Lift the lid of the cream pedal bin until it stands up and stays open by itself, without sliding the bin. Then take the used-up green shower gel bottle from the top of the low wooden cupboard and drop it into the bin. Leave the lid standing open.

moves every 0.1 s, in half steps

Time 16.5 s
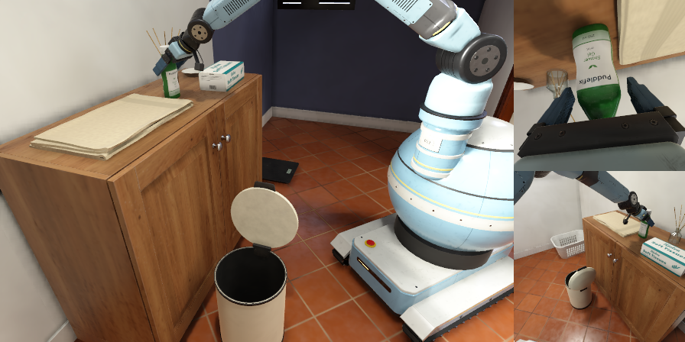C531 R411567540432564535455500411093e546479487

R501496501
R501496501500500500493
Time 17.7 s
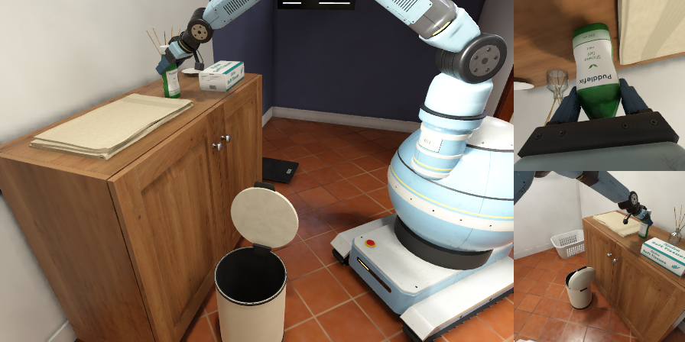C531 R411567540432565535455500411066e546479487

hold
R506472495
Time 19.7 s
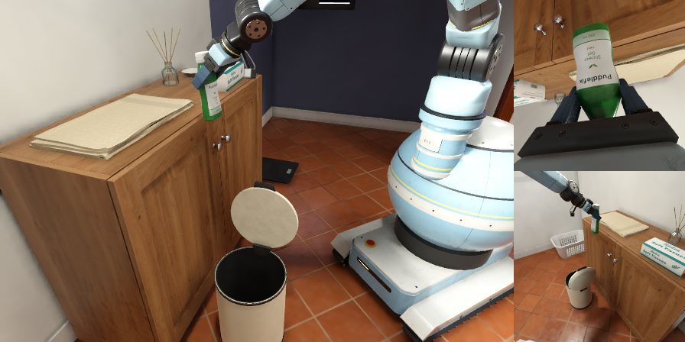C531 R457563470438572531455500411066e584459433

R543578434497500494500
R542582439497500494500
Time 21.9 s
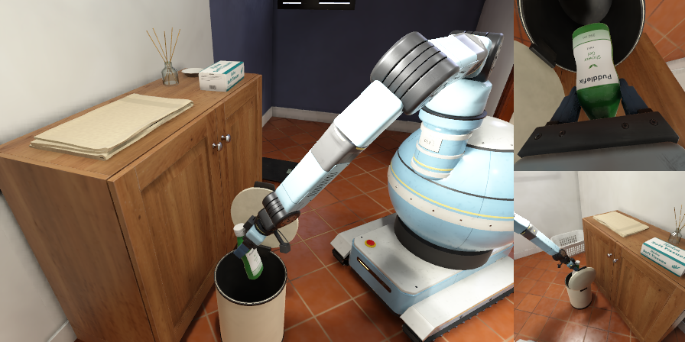C531 R482684433453585524454500411066e567540398

R503602503
R503592500
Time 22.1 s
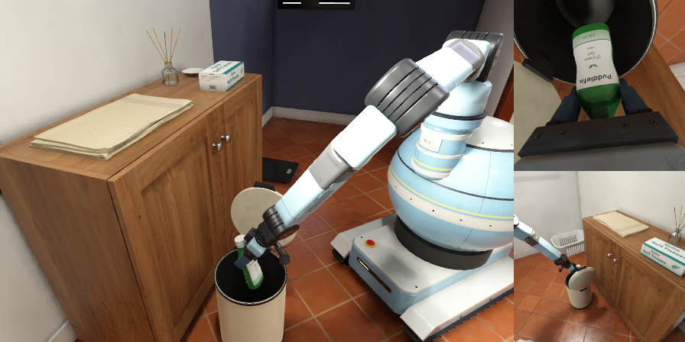C531 R482696433453585524454500411066e566552398

R503578500
R501562501
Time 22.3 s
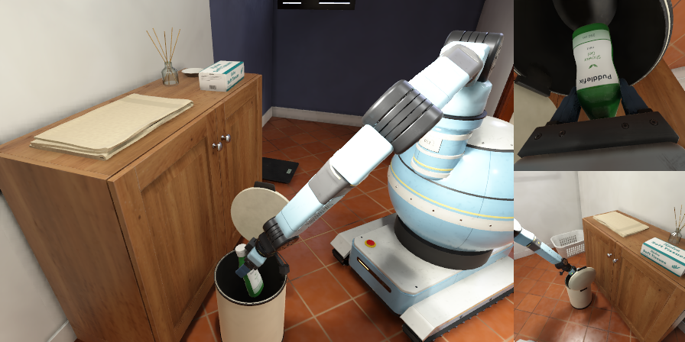C531 R483705433453585524454500411066e567561399

R501548501
R500526500
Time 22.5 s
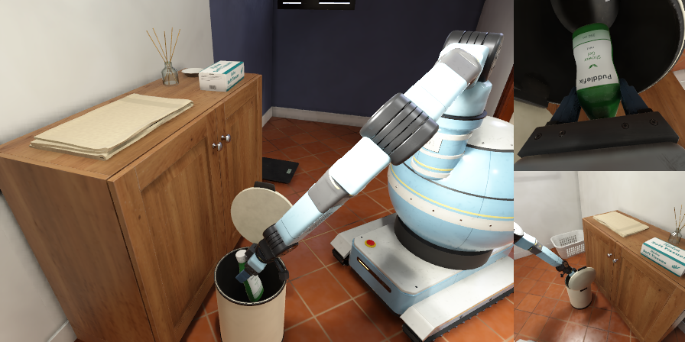C531 R483711433453585524454500411066e567567400

hold
hold
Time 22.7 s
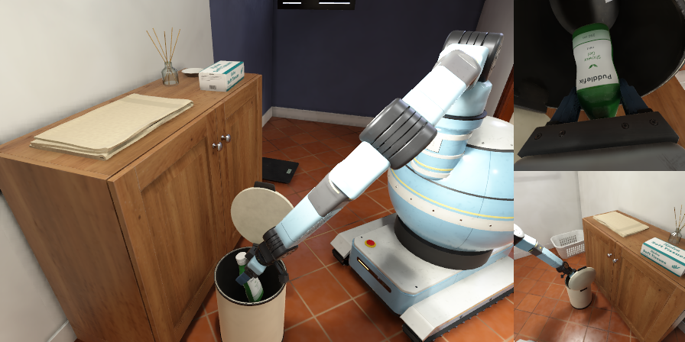C531 R482712433453585524454500411066e567569400

R503494500
R503496500500500500528
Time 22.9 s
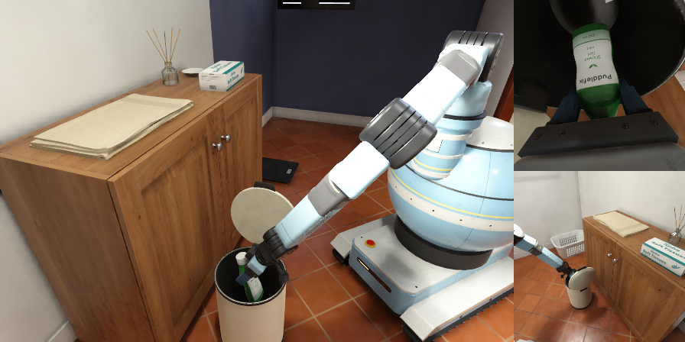C531 R483712433453585524454500411066e567568400

R500496500
R500496500
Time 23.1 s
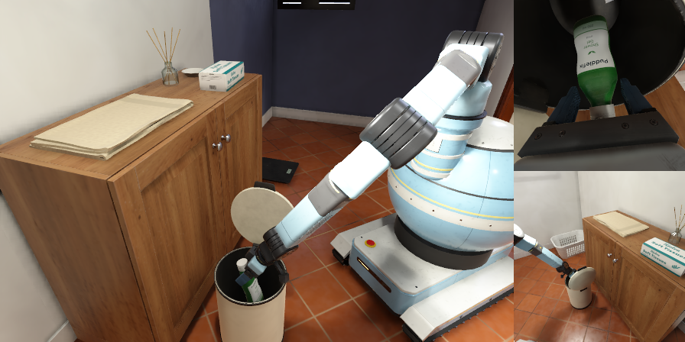C531 R483712433453585524454500411077e567568400

hold
hold
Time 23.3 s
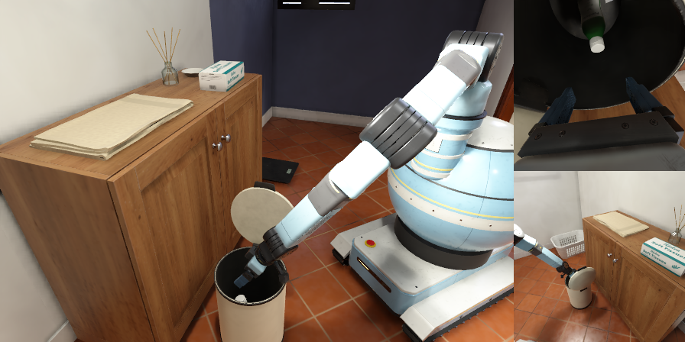C531 R483712433453585524454500411094e567568400

hold
R503492500
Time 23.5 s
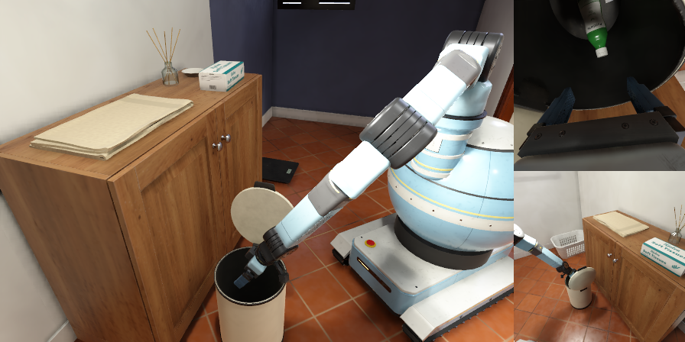C531 R483712433453585524454500411094e567568400

R513472494
R522446486
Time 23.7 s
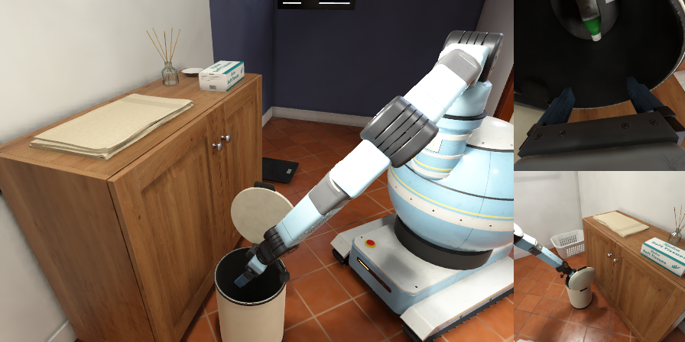C531 R484710433453585524454500411094e568566399

R528418480
R531402480
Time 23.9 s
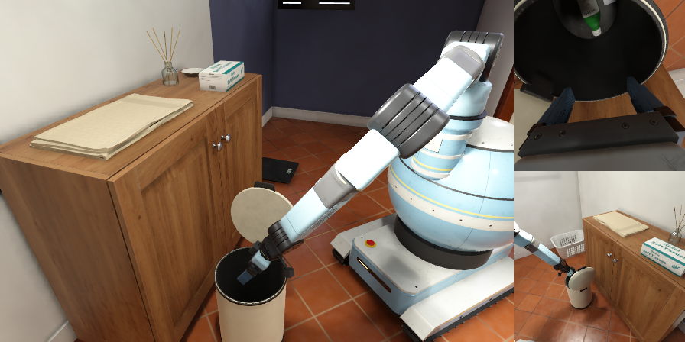C531 R487702431453585524455500411094e569558396

R528394477
R522392480
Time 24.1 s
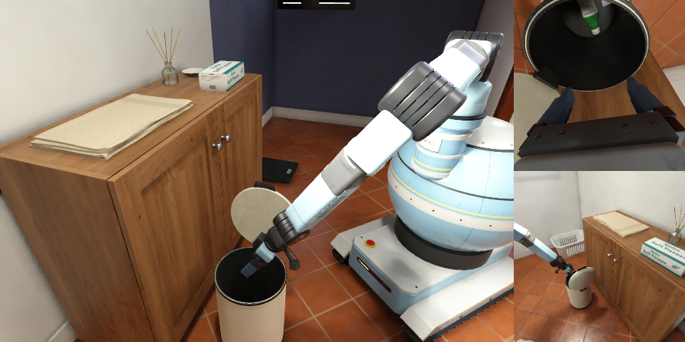C531 R490692428453585524455500411094e572547393

R518390481
R514394482
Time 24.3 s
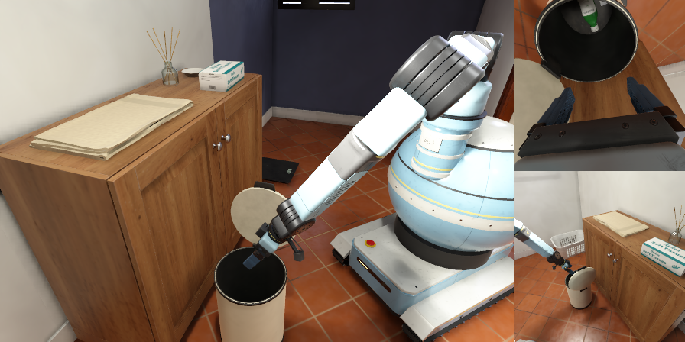C531 R492680426453585524455500411094e575536392

R509412486
R508434491
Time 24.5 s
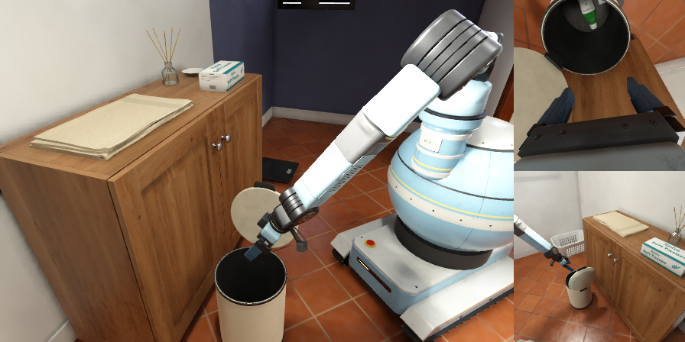C531 R493670424453585524455500411094e578527391

R503464495
R500486497
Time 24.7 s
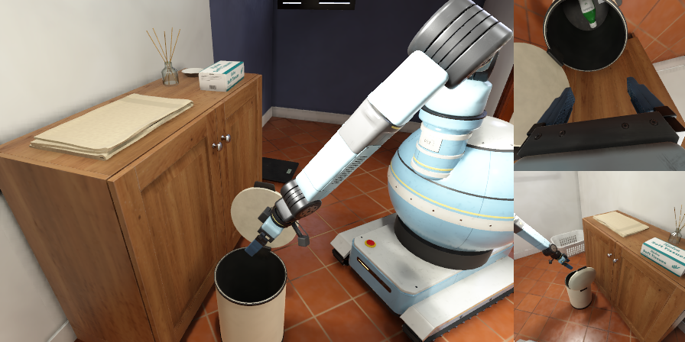C531 R493666424453585524455500411094e579523391

hold
hold
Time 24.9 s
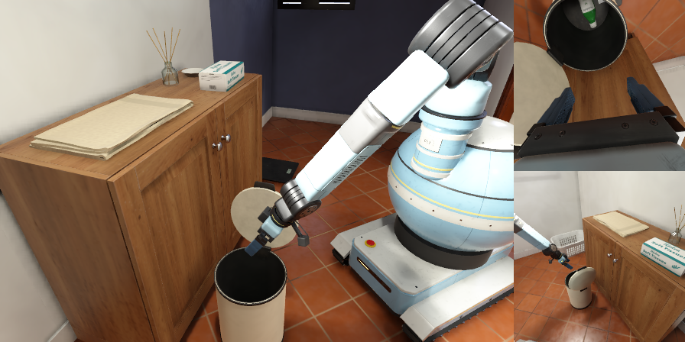C531 R493666424453585524455500411094e579523391

hold
hold
